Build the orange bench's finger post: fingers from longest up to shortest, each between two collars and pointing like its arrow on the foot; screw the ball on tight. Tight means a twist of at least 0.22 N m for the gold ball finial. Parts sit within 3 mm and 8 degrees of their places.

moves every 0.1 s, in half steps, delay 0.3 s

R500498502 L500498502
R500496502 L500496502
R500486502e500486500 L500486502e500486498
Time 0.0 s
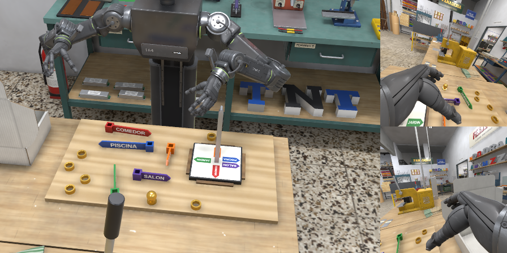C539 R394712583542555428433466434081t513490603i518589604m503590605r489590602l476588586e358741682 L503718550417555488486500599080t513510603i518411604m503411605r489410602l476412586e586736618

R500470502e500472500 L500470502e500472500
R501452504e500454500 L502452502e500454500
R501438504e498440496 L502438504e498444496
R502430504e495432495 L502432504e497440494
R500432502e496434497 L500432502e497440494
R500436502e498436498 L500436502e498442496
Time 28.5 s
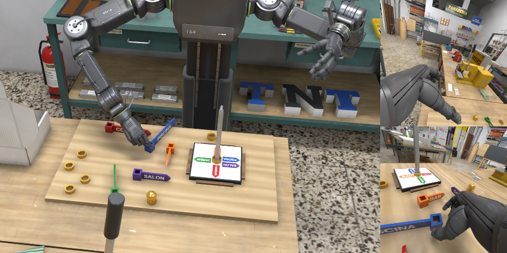C539 R465769558539589523548502412032t513509604i512570605m505536562r491534556l482533550e401697626 L582661521418555486483500598080t513510603i518411604m503411605r489410602l476412586e638688603

R506498495505452491500
R504498498505456493500e535514450
R502498498503466494500
R502498498504474496500
R500500500502484498500
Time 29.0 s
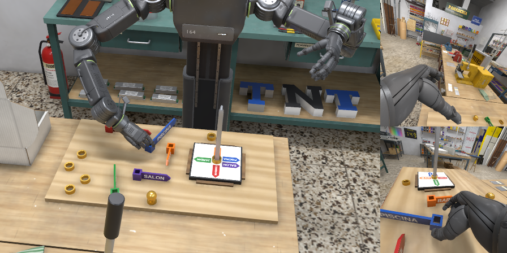C539 R466769557534585539575500434032t513509604i512570605m505536562r491534556l482533550e407703618 L582661521418555486483500598080t513510603i518411604m503411605r489410602l476412586e638688603

hold
hold
hold
hold
R502506504t500505500i500495500
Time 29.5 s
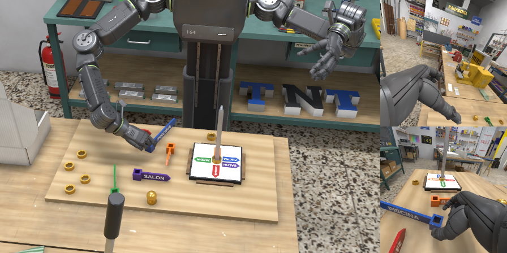C539 R466769557530584545584499445032t513509604i512570605m505536562r491534556l482533550e411704613 L583661521418555486483500598080t513510603i518411604m503411605r489410602l476412586e638688603

R505516508500498500500
R507530509t500505500i500495500
R507538511t500504500i500495500
R505536510500498500500t500504500i500494500
R505528508t500504500i500494500
R503514506t500504500i500494500
Rt500504500i500494500
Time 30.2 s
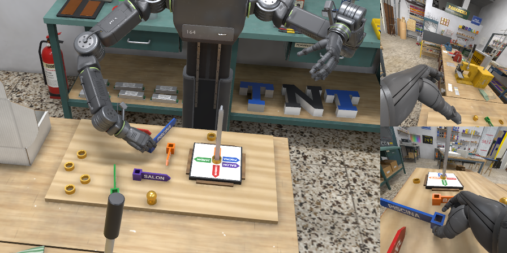C539 R467772558530584546584499446023t513514604i512564606m505536562r491534556l482533550e412706612 L583661521418555486483500598080t513510603i518411604m503411605r489410602l476412586e638688603

Ri500494500
Rt500499500i500498499
Rt501511498i502488497m500500499r500500499l500500499
R500498502t502523494i504479492m500500498r500500497l501500498
R500490502t503530489i505473488m500500497
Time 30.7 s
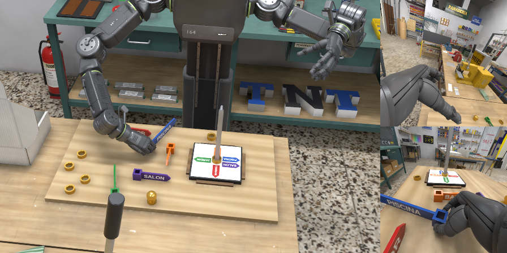C539 R467776558529584546585499447015t513518604i512557606m505536562r491534556l482533550e414708612 L583661521418555486483500598080t513510603i518411604m503411605r489410602l476412586e638688603

R500476502m500500497l501500498
R502454502500504500500t503529489i504472487m500500497r500500498l501500498
R506430499500508500500m500500497r500500498
R516406496502516500500r500500498l500500498e467452513
R526388495502524498500m500500497r500500498l500500498e463444516
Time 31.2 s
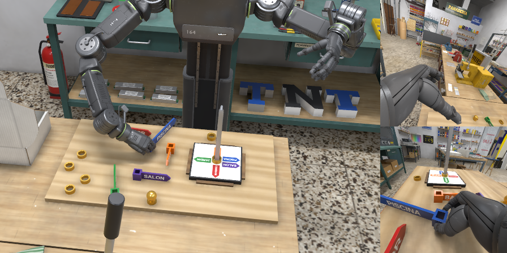C539 R467775558529584546585500447012t513520604i513555605m505536559r491534553l482533548e413708613 L583661521418555486483500598080t513510603i518411604m503411605r489410602l476412586e638688603

R539376492504536498500
R549370491504544496500m500500498r500500498l500501498
R559368488503548494500
R567368485503550494500
R575372483503552492500m500501499r500501499l500501499
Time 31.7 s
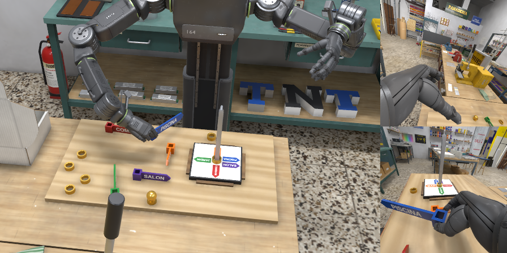C539 R471758557534584543578500437012t513520604i513555605m505536555r492534550l482533545e407699615 L582661521418555486483500598080t513510603i518411604m503411605r489410602l476412586e638688603

R581376482505552491500e498442480
R589382481503552492500
R595386481503552492500
R602394478503554492500r500501499
R608402477503554492500
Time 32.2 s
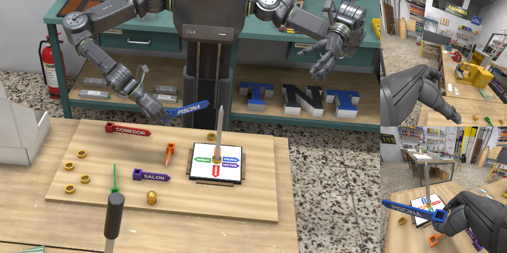C539 R484733553549582530553500415013t513520604i513555605m505537553r492534548l482535543e403688617 L582661521418555486483500598080t513510603i518411604m503411605r489410602l476412586e638688603

R616416472501554492500
R622432470499554490500
R622452470499550490500
R614468473499546490500e598512414
R592484479499538492500e588512431
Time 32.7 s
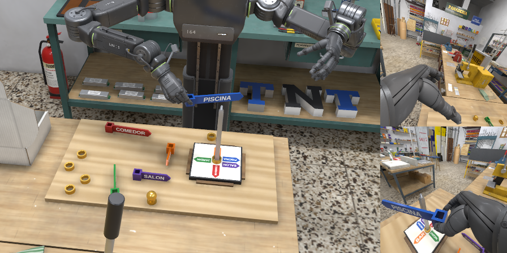C539 R504714548559580514521501402013t513520604i513555605m505537553r492535547l482535543e409679605 L582661521418555486483500598080t513510603i518411604m503411605r489410602l476412586e638688603

R567496485497530494500
R539500492
hold
hold
hold
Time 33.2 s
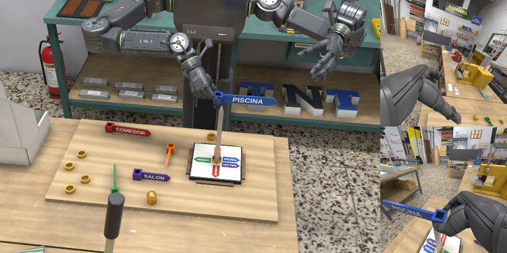C539 R525708542564577496493500400013t513520604i513555605m505537553r492535547l482535543e426681590 L583662521418555486483500598080t513510603i518411604m503411605r489410602l476412586e638688603

R498500502
hold
hold
hold
hold
hold
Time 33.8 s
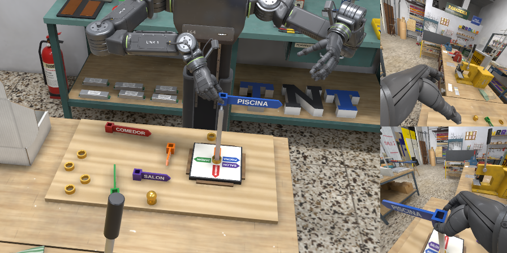C539 R528708541564576492489499401013t513520604i513555605m505537553r492535547l482535543e429682588 L583661521418555486483500598080t513510603i518411604m503411605r489410602l476412586e638688603

R496498504
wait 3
R496504502500502498500
R496512502500502496500
R496524500499502494500
R498536500499502494500
R498550502
R498562502
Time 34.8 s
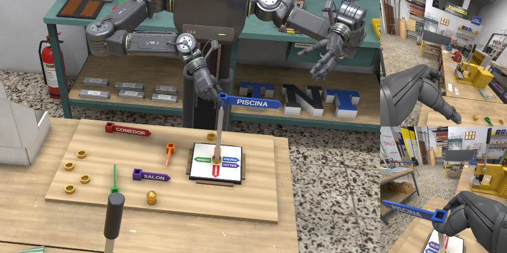C539 R527709541565576492488500401013t513520604i513555605m505537553r492535547l482535543e429682588 L583661521418555486483500598080t513510603i518411604m503411605r489410602l476412586e638688603

R496580502e503546510
R496598502e505556514
R498616502e508562515
R498632504e512574521
R498640504e515580525
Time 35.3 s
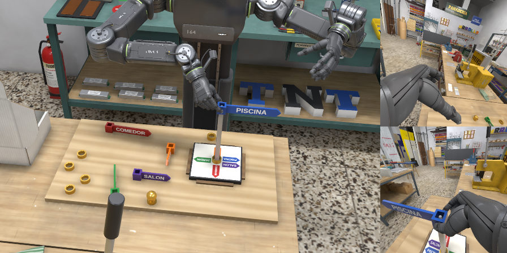C539 R527718541566574491487500401013t513520604i513555605m505537553r492535547l482535543e428690590 L583661521418555486483500598080t513510603i518411604m503411605r489410602l476412586e638688603

R498644504500502500500e519582526
R498642504e521578528
R498638504e525574530
R498620504
R498600504
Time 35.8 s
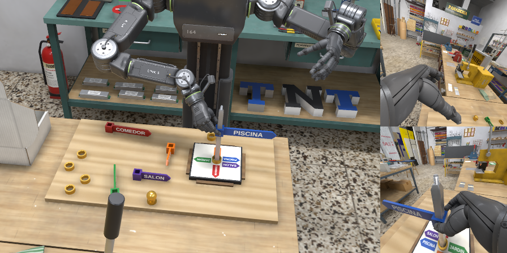C539 R527743541566574491487500401013t513520604i513555605m505537553r492535547l482535543e430703594 L583661521418555486483500598080t513510603i518411604m503411605r489410602l476412586e638688603

R498570504
R498544504
hold
hold
hold
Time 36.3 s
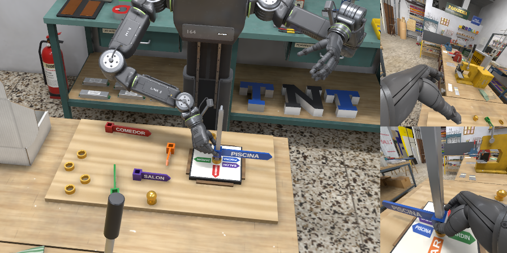C539 R527766541566574491487500401013t513520604i513555605m505537553r492535547l482535543e435716599 L583661521418555486483500598080t513510603i518411604m503411605r489410602l476412586e638688603

hold
hold
R498500502t501516496i502485496
Rt500499500i500499500
Ri500501500
Rt500498500i500501500
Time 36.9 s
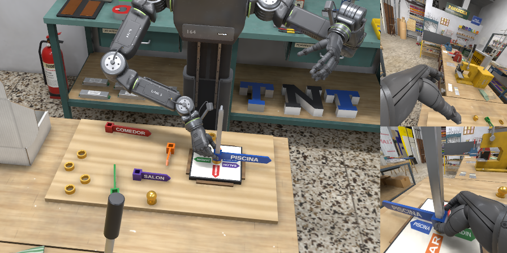C539 R527769541566574491487500401013t513520604i513555605m505537553r492535547l482535543e435717600 L583661521418555486483500598080t513510603i518411604m503411605r489410602l476412586e638688603

R498500502t500499500i500501500
R496500502t500498500i500502500
R490496505t500493500i500509500m500499503r500500501l500500501
R481490508t500489500i500514500m500499506r500499505l500498505
R468484523500502500500t500489500i500513500m500499506
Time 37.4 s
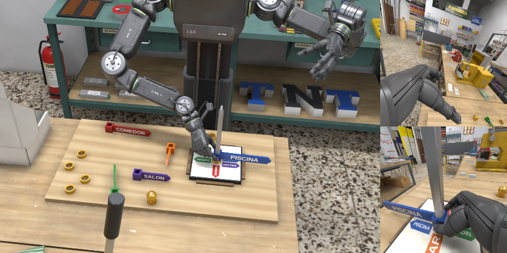C539 R527769541566574491487500401017t513518605i512557606m505537553r492535547l482535543e435717600 L583661521418555486483500598080t513510603i518411604m503411605r489410602l476412586e638688603

R462478540500506498500t500493500m500500505r500499503l500499502e456494524
R463480570500512498500t500497500m500500504r500500502l501500501e454508541
R471484597500518496500l501500501e457524556
R484494622500522496500r500500502e473544569
R497506635498526496500l500500501e489558575
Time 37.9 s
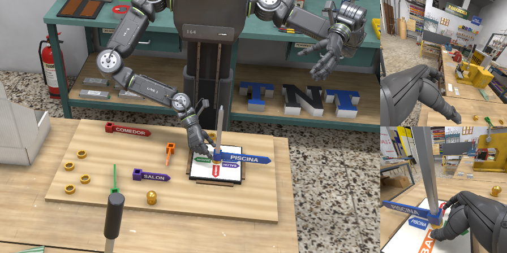C539 R523767545566574490485500401036t513506605i512572606m505536560r492534552l482533547e431717602 L583661521418555486483500598080t513510603i518411604m503411605r489410602l476412586e638688603

R505518634498526496500r500500502l500500502e504564576
R510526624498524496500e513562573
R510528598500520496500e516552561
R507524572500516496500e515538547
R502516544
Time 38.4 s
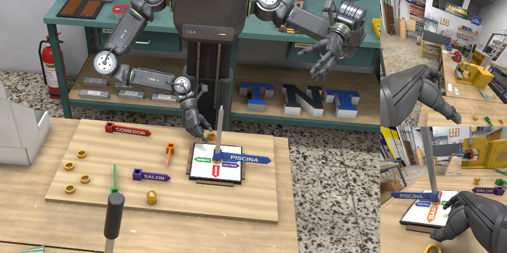C539 R521767567565573479470500405037t513505605i512573606m505536562r492534555l482533549e426724615 L583661521418555486483500599080t513510603i518411604m503411605r489410602l476412586e638688603

hold
hold
hold
hold
R502508500t500502500
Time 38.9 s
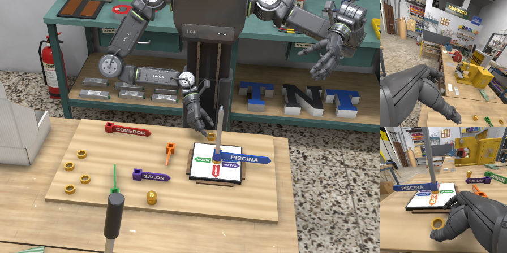C539 R522771578565572474462500407037t513505605i512573606m505536562r492534555l482533550e429732623 L583661521418555486483500598080t513510603i518411604m503411605r489410602l476412586e638688603

R506518499t500504500i500497500
R508530497t500504500
R510536497t500504500
R508534497t500504500i500497500
R506526499t500504500
R502516502t500504500i500496500
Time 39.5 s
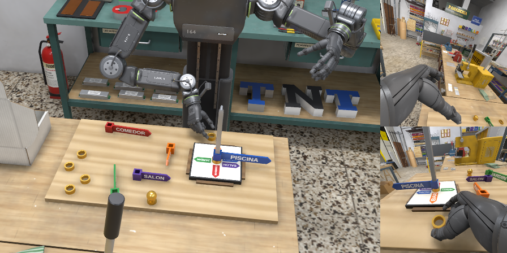C539 R523774578565572474462500407032t513509605i512570606m505536562r492534555l482533550e430733624 L583661521418555486483500598080t513510603i518411604m503411605r489410602l476412586e638688603

Rt500504500i501495500
Rt500504500i501494500
Rt500504500i500494500
Rt500504500i500494500
R498498500t499504500i499493500
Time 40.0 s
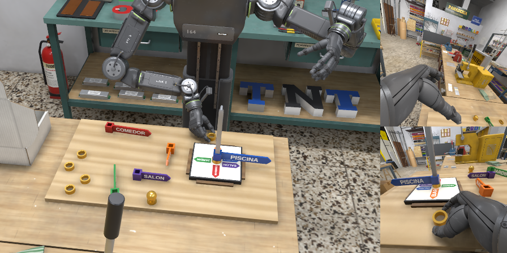C539 R524778577565572474462500407024t513514605i513565606m505536562r492534555l482533550e432734625 L583661521418555486483500598080t513510603i518411604m503411605r489410602l476412586e638688603

R498488500t499505500i500495500
R500474500t500506499i501492498e497492486
R500446496t501513497i502487496m500500498r500500498l500500498e492486479
R499420490t501510498i501489497m500500497l501500498e491480471
R500392482t502509498i501492498r500500498e490474463
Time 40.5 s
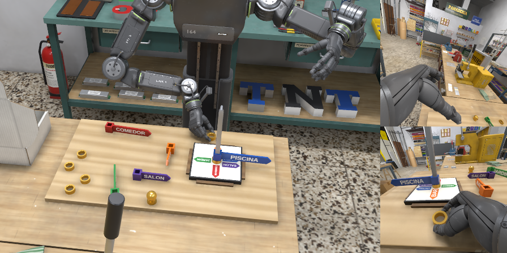C539 R524778577565572474462500407018t512517605i512560606m505536562r492534555l482533550e432734625 L583661521418555486483500598080t513510603i518411604m503411605r489410602l476412586e638688603

R500374478500498500500t502510498i501490498m500500497r500500498l501500498e493468454
R501364472500494500500t502512497i502489497m500500497r500500498e492460444
R501362470498490500500t501514497i502487497r500500498l500500498e492450439
R501368466498482500500t501516496i502485495m500500497r500500498l500500498e486440437
R501378466498472500500t501517496i502483495r500500498e476428440
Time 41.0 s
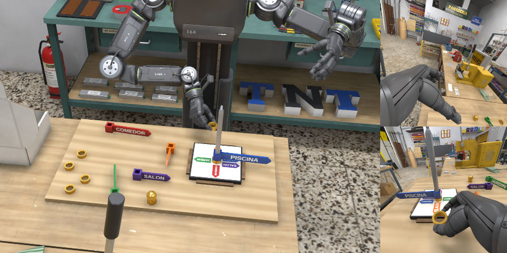C539 R524760574564572474462500407017t513518605i513559606m506536558r492534553l483533547e430731619 L583661521418555486483500598080t513510603i518411604m503411605r489410602l476412586e638688603

R500390464500462500500t502518495i502482494m500500497r500500498l500500498e467418447
R500400464500456498500i502483495m500501498r500500498e461410454
R500408464500452498500r500500498l500501499
R500412462500450498500
R502416458500448500500
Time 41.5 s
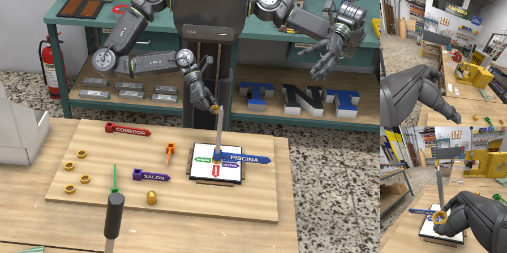C539 R525737567567572484477500403016t513518604i513558605m506536554r492534550l482533545e427719608 L583661521418555486483500598080t513510603i518411604m503411605r489410602l476412586e638688603

R501418454500448500500m500501499r499501499l500501499
R503422447500448498500
R502426441500450498500
R503436433500450498500
R503446429500452498500
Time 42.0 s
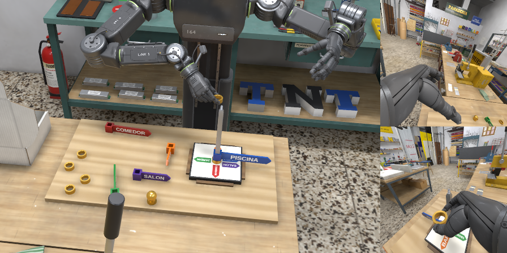C539 R526721560568572508511500401017t513518604i512558605m506538553r492535548l482534543e421701600 L583661521418555486483500598080t513510603i518411604m503411605r489410602l476412586e638688603

R505460427500454498500t501518496r500501499l500501500
R505474431500458496500
R505488445500464496500
R504498461498474496500
R502502480498484498500
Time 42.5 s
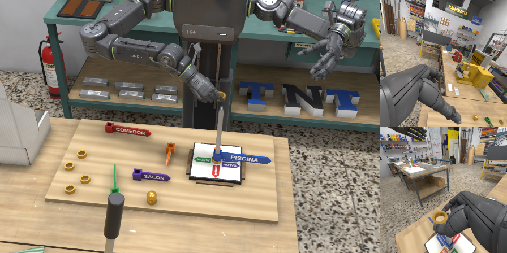C539 R527710547562572530543501410017t513518604i512558605m506538552r491535547l482535543e423686593 L583661521418555486483500598080t513510603i518411604m503411605r489410602l476412586e638688603

hold
hold
hold
hold
hold
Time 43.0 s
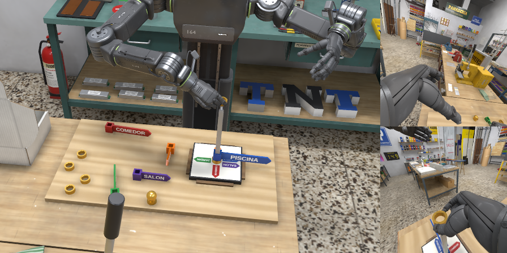C539 R527710541558571539555500417017t513518604i512558605m506538552r491536547l482535543e429688589 L583661521418555486483500598080t513510603i518411604m503411605r489410602l476412586e638688603

R498504502
R498512502502500498500e502504500
R498526502
R498538502504500496500
R498554502
R498568502
R498586502t499512497i502488497
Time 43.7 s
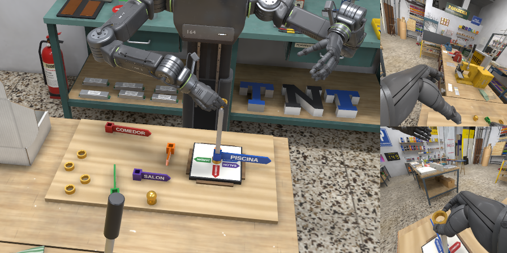C539 R527712540559571539556500417017t513518604i512558605m506538552r491536547l482535543e429688589 L583661521418555486483500598080t513510603i518411604m503411605r489410602l476412586e638688603

R498606502t499508498i502492498
R498626502e518562514
R498640504t501510498i502490498
R498646504t501513498i501489498
R496646504t502515497i501487497
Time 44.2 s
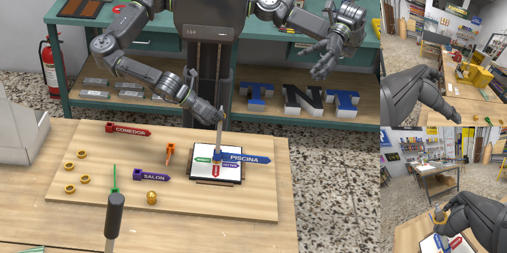C539 R527728540560569540556500417018t512517604i513558605m506538552r491536547l482535543e431696591 L583661521418555486483500598080t513510603i518411604m503411605r489410602l476412586e638688603

R498628504t502516497i501485496
R496608504t502517496i502483495
R498576504t502518495
R498546502
R498524502
